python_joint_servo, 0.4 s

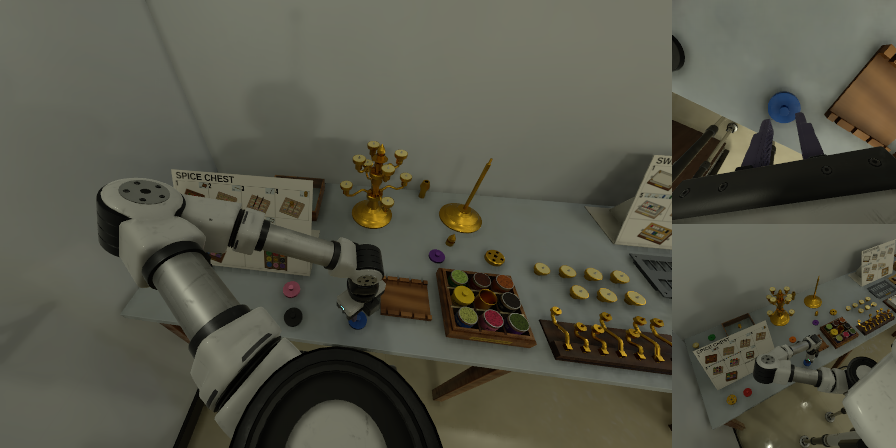R joints -52 102 117 143 104 63 52, 511 -60 61, -1 -1 -100, 61 -79 0, 30. Torso joints 687. Base. Head 0 48. Camera 249 0 697, 67 0 -74, 0 -100 0
arm.servo_j([-0.916, 1.788, 2.037, 2.490, 1.807, 1.108, 0.914])
arm.gripper.move(0.030)
torso.move(0.687)
base.move(0.000, 0.000, 0.000)
head.move(-0.001, 0.839)

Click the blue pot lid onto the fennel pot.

arm.servo_j([-0.882, 1.718, 2.139, 2.442, 1.921, 1.088, 0.889])
head.move(0.002, 0.841)
